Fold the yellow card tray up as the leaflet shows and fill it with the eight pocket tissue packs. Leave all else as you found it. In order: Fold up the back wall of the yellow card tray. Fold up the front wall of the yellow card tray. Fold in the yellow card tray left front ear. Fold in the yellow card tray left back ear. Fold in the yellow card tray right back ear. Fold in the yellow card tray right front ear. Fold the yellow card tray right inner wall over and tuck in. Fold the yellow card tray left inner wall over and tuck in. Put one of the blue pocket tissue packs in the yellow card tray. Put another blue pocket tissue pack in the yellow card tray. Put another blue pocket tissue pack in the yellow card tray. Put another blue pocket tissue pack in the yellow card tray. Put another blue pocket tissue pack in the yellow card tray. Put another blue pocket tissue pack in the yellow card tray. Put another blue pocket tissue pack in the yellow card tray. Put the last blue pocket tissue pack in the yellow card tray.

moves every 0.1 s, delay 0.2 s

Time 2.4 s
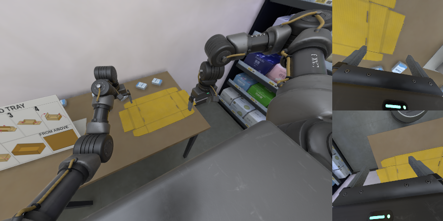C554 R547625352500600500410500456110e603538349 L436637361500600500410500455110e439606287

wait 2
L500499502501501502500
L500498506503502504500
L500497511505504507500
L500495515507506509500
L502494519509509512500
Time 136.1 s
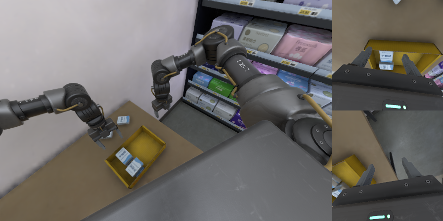C554 R497651358501600501577499564076e549552362 L433650310519595476577501564085e384560284

L493503507501492502497e499493501
L486505513502484505496e498492499
L477508521504474508500
L472510526505469510500
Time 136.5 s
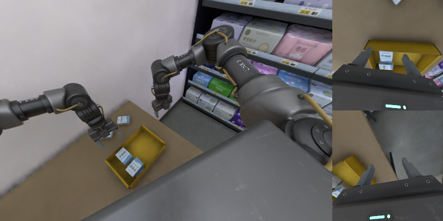C554 R497651358501600501577499563076e549552361 L433651310519595476576501565085e384560283

L467512529505465511497
L466512529505464512500
L466512529505464512497
L468511528505465511500
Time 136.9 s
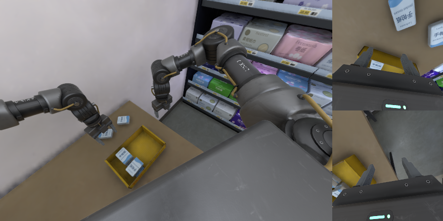C554 R497651358501600501577499563076e549552361 L423654319514598488546504589078e382560282

L472509525505470510500
L478508519504476508500
L487504511502486505500
hold
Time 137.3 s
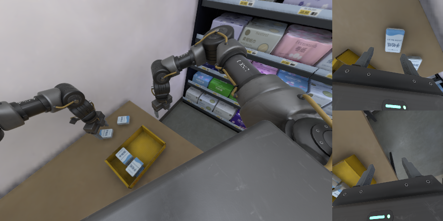C554 R497651358501600501577499563076e549552361 L412658329505600497506503600075e383564283

hold
hold
hold
hold
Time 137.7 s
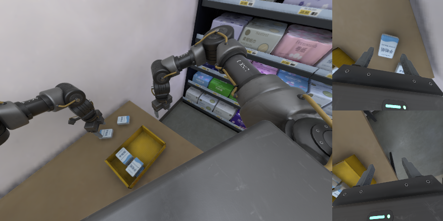C554 R497651358501600501577499563076e549552361 L407660332499600499489501599075e384565283

L501508501500500500497
L501517501500500500496
L501529501
L500534501500500500497
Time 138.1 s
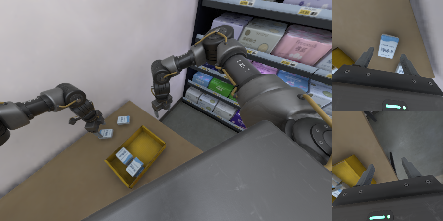C554 R497651358501600501577499563076e549552361 L407660333499600500489500599075e385565283

L501531501
L500523500501500500497
L500512499
L500505499500500500497
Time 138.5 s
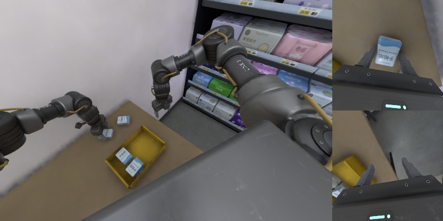C554 R497651358501600501577499563076e549552361 L408672333500600499490501599068e388573284

L500501500500500500500
L500500500500500500497
hold
L500499500500500500497
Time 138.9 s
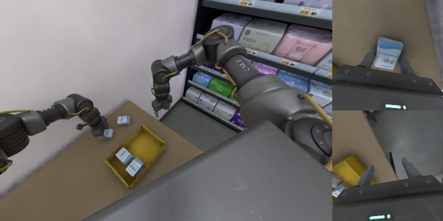C554 R497651358501600501577499563076e549552361 L407675333500600499489500599059e389575284

L500499500
L500500500500500500497
hold
hold
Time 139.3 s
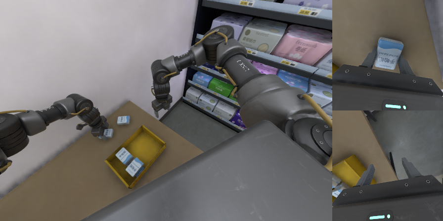C554 R497651358501600501577499563076e549552361 L407675333500600500489500599053e389575284

hold
R499500500500501500500 L500499500
R492501500499507501500 L500494500
R483502499497515501500 L500488500e497489501
R472503499496525502500 L500479500
R466505499495531502500 L501471499
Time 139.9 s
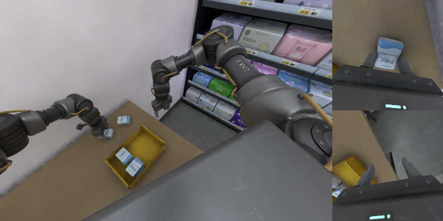C554 R496651358500600501579499561076e548552361 L407674333500600500489500599053e389575284

R461505499495534502500 L503465499500501500500
R461505499494535502500 L507464498500503500500
R460505499494535503500 L517468496500507500500
R461505500495535503500 L528475493500511500500
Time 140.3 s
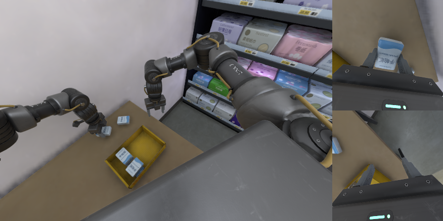C554 R485653358497600495595504529076e541557360 L408665333500600500490500599053e386568284

R461505500495535503500 L540485490499516500500
R461504501495535503500 L547493487499519500500
R461505500495535503500 L552498487499521500500
R460505501495534503500 L552500487500521500500e524498516
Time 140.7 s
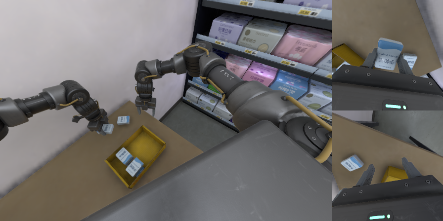C554 R470655358491599490598508483076e532563357 L417655331499600500503500600053e386562285

R460505500494535503500 L553500486500521500500e527496517
R460505501494535503500 L553500486500521500500e530489517
R460504501495535503500 L553500486499521499500e534490518
R461504501495534503500 L550500487499520500500
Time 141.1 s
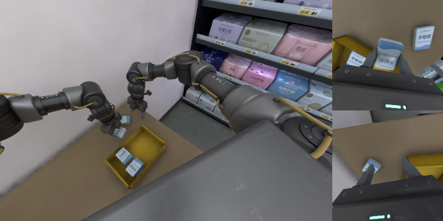C554 R457656358483598489584508446076e523569353 L434654326499600500526500596053e395561291

R461505501495535503500 L545500488500518500500
R462505502495534502500 L537500490500515500500
R467504502496529502500 L527500492500511499500
R473503501497523502500 L519500494500508499500
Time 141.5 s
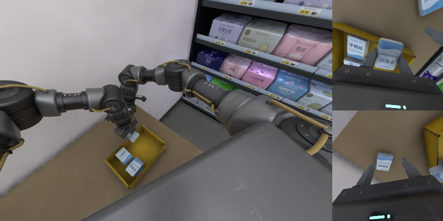C554 R440658359474596492546505411076e513574348 L455654321499600500553501585053e407558297

R485502501498514501500 L510500497
hold
hold
R501500500
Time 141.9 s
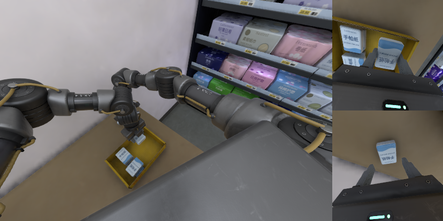C554 R430660359471596496517501402076e505577341 L463654319500600500562500578053e413559299

hold
hold
R499507499500502500497 L499508500
R499516499500503500496 L499517500
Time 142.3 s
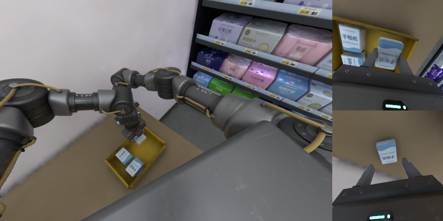C554 R430660359470595496515501401076e505577341 L464654319500600500563500578053e413559299

R499528499500504500500 L499530499
R499533499500502500497 L500537499
R499530499 L500536499500501500500
R500523500500500500497 L500530499
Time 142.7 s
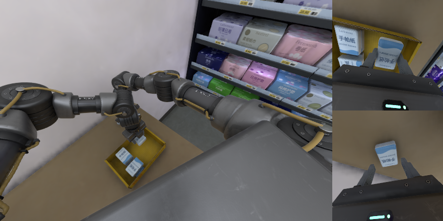C554 R429665359470595497512501401072e503580339 L463660319500600500563500578053e414563299

R500512500 L500521500
R501505500501501501497 L500515500
R500500500 L500508500
R500500501500500500497
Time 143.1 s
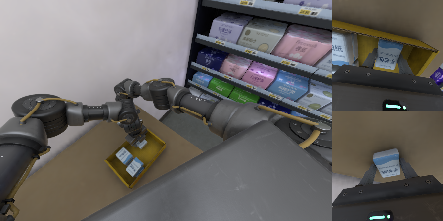C554 R429675359471596497511500401066e500585334 L463672318500600500563501577053e416572298

R500499500
R500499499500500500497
hold
R500500500500500500497
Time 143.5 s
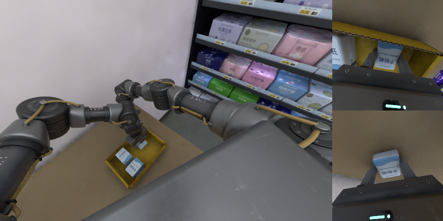C554 R429675359470595497510500401060e500585334 L463674318500600500563501577053e416573298

hold
R500500500500500500497
L500500500
R500500500
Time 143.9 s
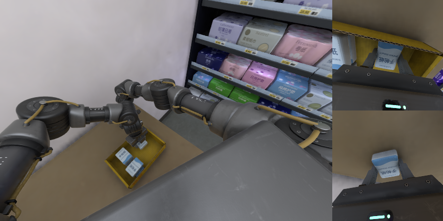C554 R429675359470595497510501401054e500585334 L463674318500600500563500577053e416573298

hold
hold
L500500500500500500540
L500500500500500500540
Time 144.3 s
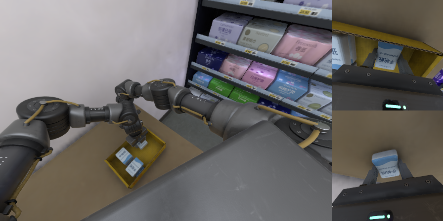C554 R429675359470595498510501401052e500585335 L463674318500600500563500577053e416573298

L500500500500500500540
hold
hold
hold
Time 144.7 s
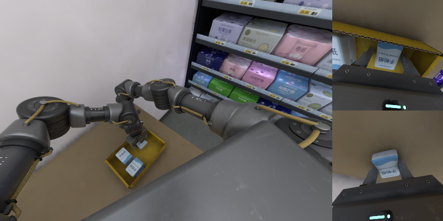C554 R429675359470595498510501401052e501585335 L463674319500600500563500577084e416573298

R500497500 L500495500
R500491500 L500487500e498487502
R500483500 L500473500
R500474500 L500459500
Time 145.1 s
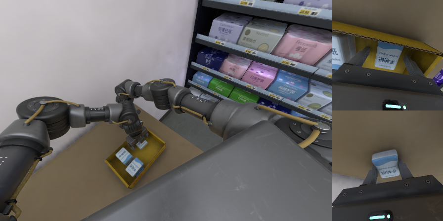C554 R429674359470595498510501401052e501585335 L463674318500600500563500577095e416573298

R502467498500498500500e511479518 L496455497500497500500
R503463495500495500500e513477518 L487462492500492500500
R508466490500490499500 L472476483500484500500
R512473484499483499500 L457489476500475500500
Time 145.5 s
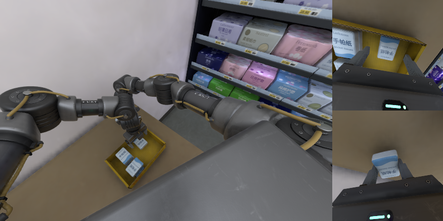C554 R429666359470595498511501401052e504581339 L463661318500600500563500578095e413563299

R517481479499476500500 L446498469499469500500
R519489477499473500500 L440502465499465500500
R521494476500472500500 L438502463500465500500e440500461
R521498475500471500500 L437502462500464501500
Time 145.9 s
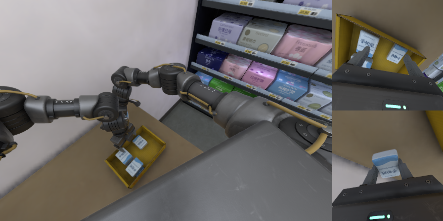C554 R433655354471595492530501405052e510574346 L449655310500600500538500592095e398560293

R522499475500471500500 L437501463500464501500
R523500476499471499500 L437502463499463500500
R522500476499472499500 L437502463500464500500
R521500476499472499500 L437502463500464500500
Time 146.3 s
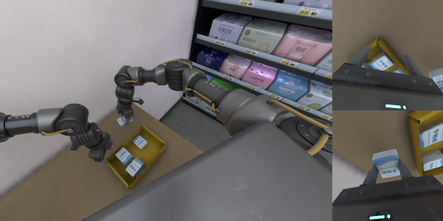C554 R441654345476595482562501422052e516573349 L426656297499600500493500600095e376561277

R522500476500472500500 L437501463500464500500e460494433
R522499476500471500500e502491503 L437501463500463500500
R523500477500471500500e499485503 L438501463500464501500
R523500477499471499500e496483501 L438501463500464501500
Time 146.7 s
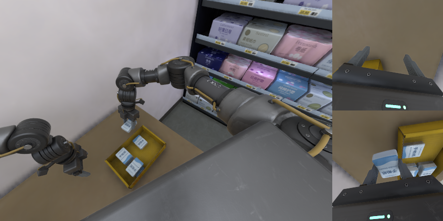C554 R448654337484595475584500446052e518571350 L406656284500600500453500588095e358561252

R523500477499472499500e495487501 L437502463500464501500
R523500477499472499500 L436502463500464500500
R522499478500472500500 L437502464500464500500
R522499478500472500500 L438501464500464500500
